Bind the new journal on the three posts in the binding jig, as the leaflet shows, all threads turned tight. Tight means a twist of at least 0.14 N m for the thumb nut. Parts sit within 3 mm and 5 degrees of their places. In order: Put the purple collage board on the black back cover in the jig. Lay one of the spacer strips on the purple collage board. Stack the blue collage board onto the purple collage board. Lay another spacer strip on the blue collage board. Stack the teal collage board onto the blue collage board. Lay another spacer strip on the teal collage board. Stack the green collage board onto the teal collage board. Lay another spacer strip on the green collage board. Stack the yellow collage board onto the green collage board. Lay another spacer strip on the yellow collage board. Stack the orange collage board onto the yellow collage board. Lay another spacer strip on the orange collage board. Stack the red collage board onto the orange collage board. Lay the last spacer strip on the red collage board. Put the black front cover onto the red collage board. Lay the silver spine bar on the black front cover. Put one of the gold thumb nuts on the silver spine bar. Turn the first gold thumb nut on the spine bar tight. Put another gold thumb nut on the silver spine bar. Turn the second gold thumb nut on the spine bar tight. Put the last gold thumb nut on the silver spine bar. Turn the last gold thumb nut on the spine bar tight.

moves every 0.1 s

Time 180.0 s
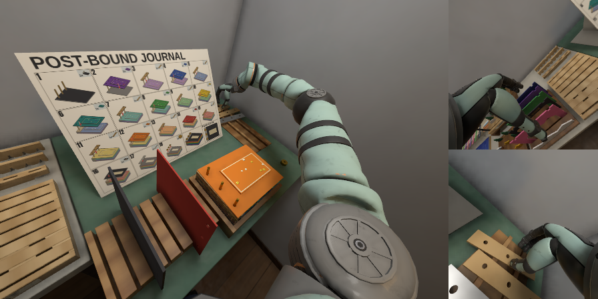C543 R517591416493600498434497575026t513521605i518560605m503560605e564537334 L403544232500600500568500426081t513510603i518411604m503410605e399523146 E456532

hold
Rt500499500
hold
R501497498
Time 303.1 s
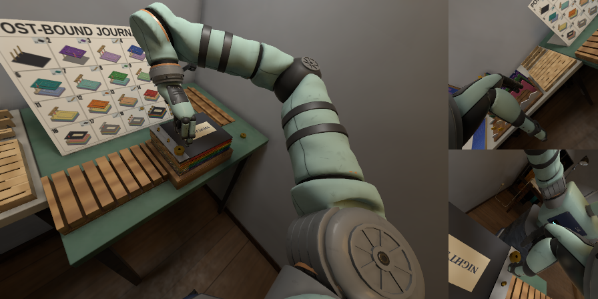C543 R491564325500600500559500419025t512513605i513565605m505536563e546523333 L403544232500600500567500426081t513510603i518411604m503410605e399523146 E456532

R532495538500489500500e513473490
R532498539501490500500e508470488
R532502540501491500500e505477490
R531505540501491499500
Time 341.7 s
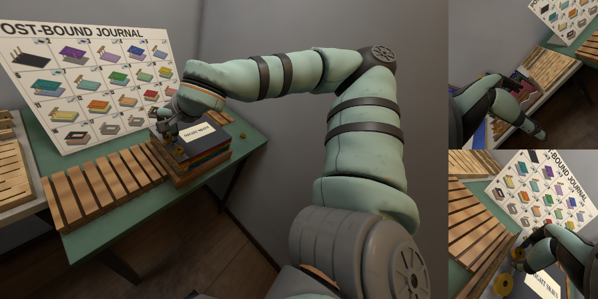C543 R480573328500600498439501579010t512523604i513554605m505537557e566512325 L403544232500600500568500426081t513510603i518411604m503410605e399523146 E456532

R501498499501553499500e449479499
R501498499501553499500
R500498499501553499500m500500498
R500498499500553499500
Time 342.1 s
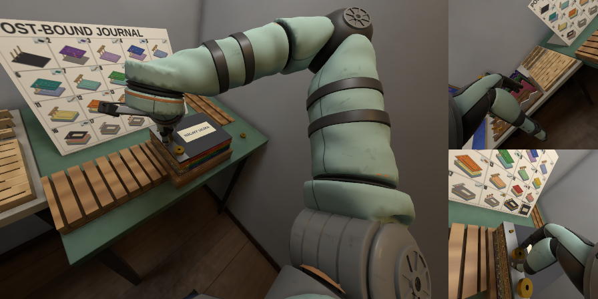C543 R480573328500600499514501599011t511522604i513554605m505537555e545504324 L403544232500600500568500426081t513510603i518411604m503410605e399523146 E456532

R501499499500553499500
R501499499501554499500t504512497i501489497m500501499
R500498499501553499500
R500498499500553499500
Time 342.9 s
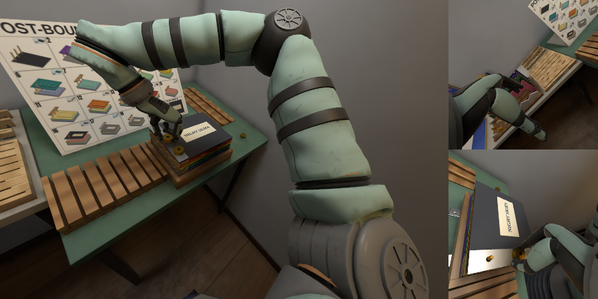C543 R480573328500600499600500496011t511523604i513554605m505538553e526510324 L403544232500600500567500426081t513510603i518411604m503410605e399523146 E456532

hold
hold
Rt506515496i502485495
Rt507525491i504475490m500500501
Rt508532486i506469485
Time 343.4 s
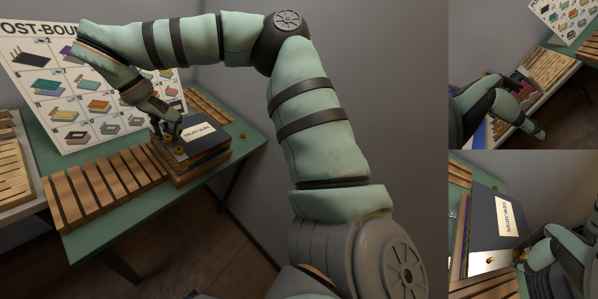C543 R480573328500600499600500495010t511523604i514554605m505538553e526510324 L403544232500600500567500426081t513510603i518411604m503410605e399523146 E456532

R500499499500501500500t508532485i506469484
R500499500t508533485i505468483m500500499
R501498500500502501500
R501498500500508501500
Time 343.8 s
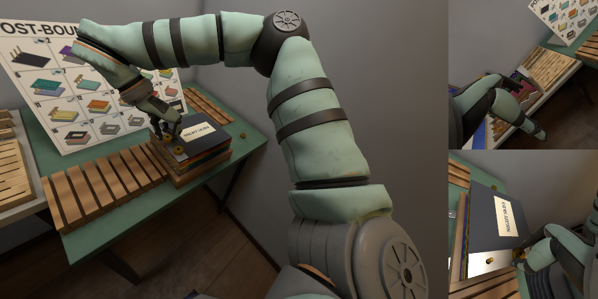C543 R480573328500600499600500492009t511523604i513553605m505538553e526511324 L403544232500600500567500426081t513510603i518411604m503410605e399523146 E456532

R501499500500515500500
R501499500500518500500
R501498500500519500500
R501498500500520500500
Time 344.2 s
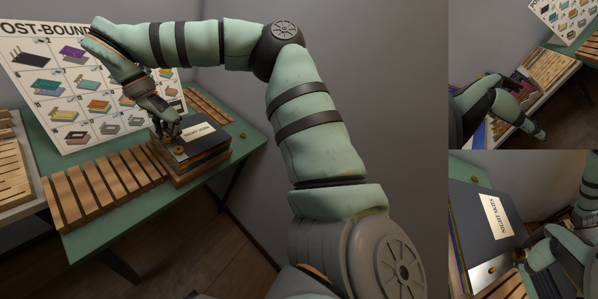C543 R480573328500600499594500465009t508524604i513553605m506538553e527514326 L403544232500600500567500426081t513510603i518411604m503410605e399523146 E456532

R501499500500520500500t511533484i506469484
R501498500500519500500
R501498500500519500500
R501499500500520500500t515533484
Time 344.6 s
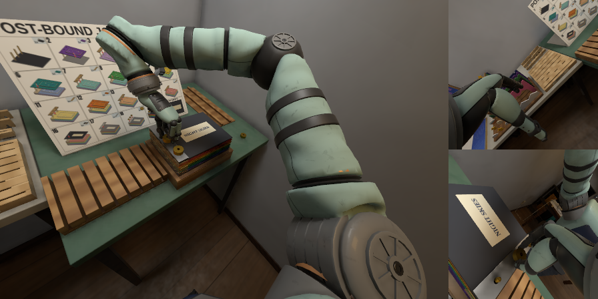C543 R480573328500600500580499440008t505525603i514553605m505538553e529518329 L403544232500600500567500426081t513510603i518411604m503410605e399523146 E456532

R502499500500520500500
R502498500500519500500t518532484
R502498500500518500500
R501498500500512501500
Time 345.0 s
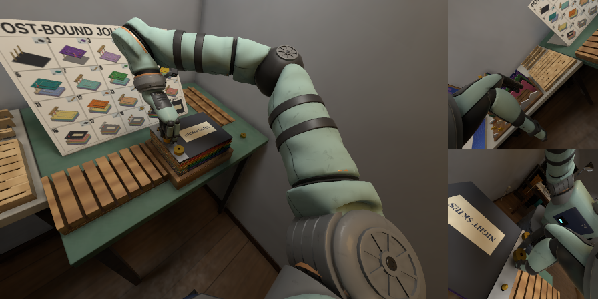C543 R480573328501600499562499421008t505525603i514553605m505538553e533522331 L403544232500600500567500426081t513510603i518411604m503410605e399523146 E456532

Rt520533484i505469484
hold
R503499502
Rt514525490i504476490
R502499501t506509498i501491498
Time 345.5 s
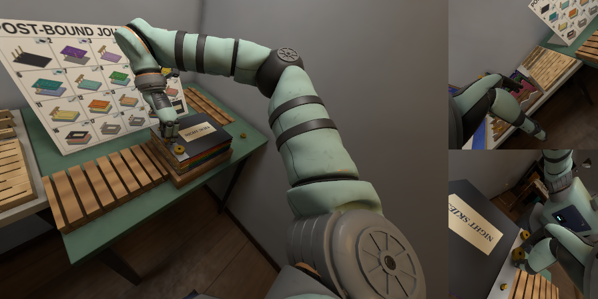C543 R480573328500600499560499420008t506525603i513554605m505538552e534523332 L403544232501600500568500426081t513510603i518411604m503410605e400523146 E456532

R500499500t500499500i501500500
R498499498t500499500i500501500
R497499497t500498500i500501500
R495499495t500497500i500501500
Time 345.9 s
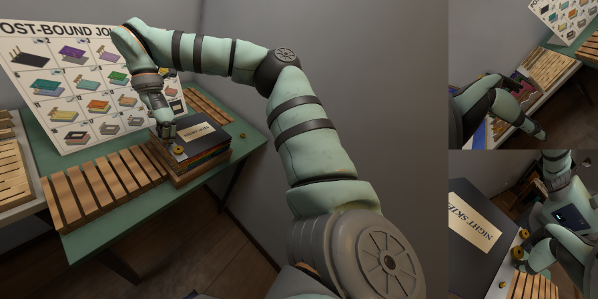C543 R478573327500600499560500420011t506524603i513556606m505538552e533523331 L403544232500600500567500426081t513510603i518411604m503410605e399523146 E456532

R494499494t501493500i500505499m500500502
R495498495t504493501i500506500m500499505
R497498496t505495501m500498506
R499499497t505498501i500502500m500499506
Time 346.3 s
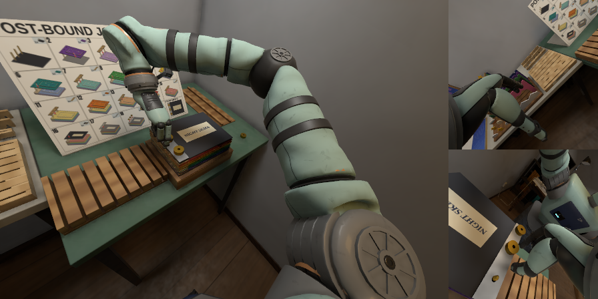C543 R476573325500600500560500420019t509517604i513562606m505536558e531523331 L403544232500600500567500426081t513510603i518411604m503410605e399523146 E456532

R499499498m500500505
Rt502500500
hold
Rm500500501
Rt501500500
Rt501498500i500502500
R502496499
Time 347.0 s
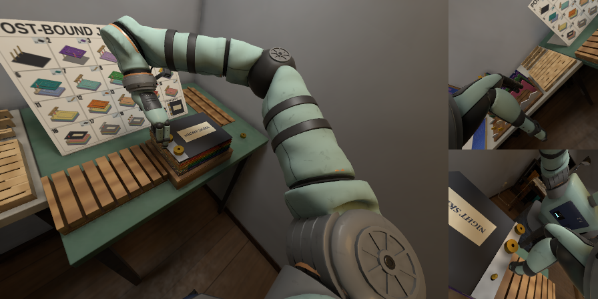C543 R476573325500600500560500420020t512516604i513562605m505536562e530523331 L403544232500600500567500426081t513510603i518411604m503410605e399523146 E456532

R502492499
R501486499
R501482499
R501488499
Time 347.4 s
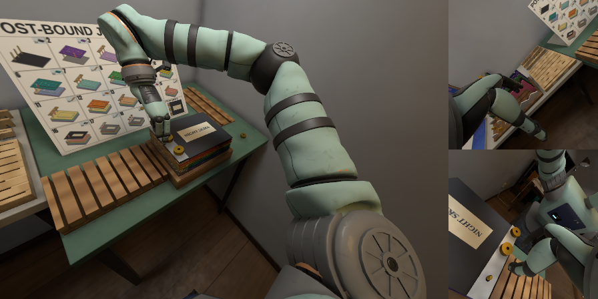C543 R476568325500600499560500420022t513515604i513564605m505536562e530521330 L403544232500600500567500426081t513510603i518411604m503410605e399523146 E456532

R501495500
hold
hold
R512496507500488500500t500498500i500502500
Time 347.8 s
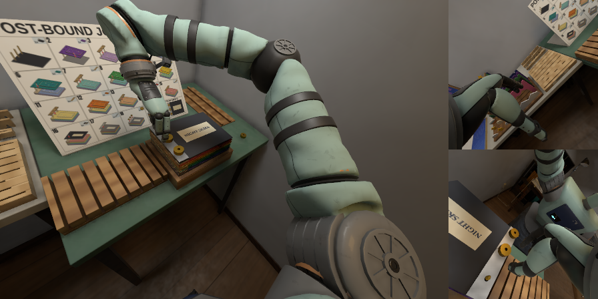C543 R476567325500600500560500420022t513515604i513564605m505536562e530520330 L403544232500600500567500426081t513510603i518411604m503410605e399523146 E456532

R524493515500475500500
R534493522500473500500
R541495527500475500500
R543498530500478500500
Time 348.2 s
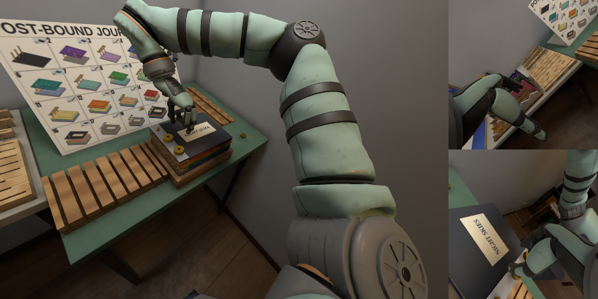C543 R489565335499600499585500447025t513513604i513565605m505536562e537511327 L403544232500600500567500426081t513510603i518411604m503410605e399523146 E456532

R543500531500481500500
R543503531500484499500
R543505530501486499500
R542508530501487499500
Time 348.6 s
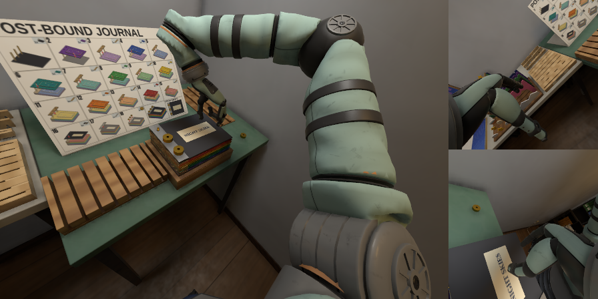C543 R507567348500600499595500470025t513513604i513565605m505536562e549507326 L403544232500600500567500426081t513510603i518411604m503410605e399523146 E456532

R541510530501488500500
R541512530501490500500
R540515530501491499500
R539519530501491499500
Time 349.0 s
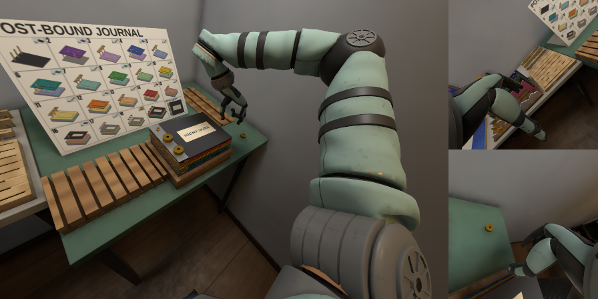C543 R524573361500600499599500485025t513513604i513565605m505536562e560510326 L403544232500600500567500426081t513510603i518411604m503410605e399523146 E456532

R537521529501492500500e520520505
R535524527501494500500e519522505
R532526525501495500500e512521506
R524522519e508517504
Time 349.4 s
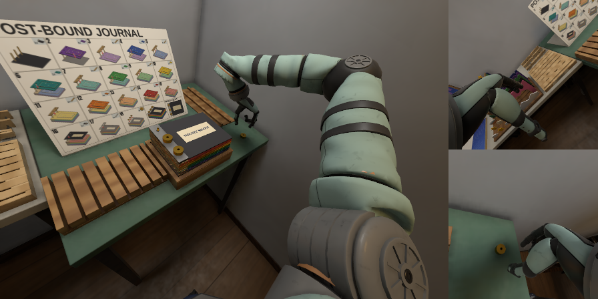C543 R539584374500600499600500495025t513513604i513565605m505536562e568518327 L403544232500600500567500426081t513510603i518411604m503410605e399523146 E456531

R516517511501498500500e503513504
R508509505e501507502
hold
hold
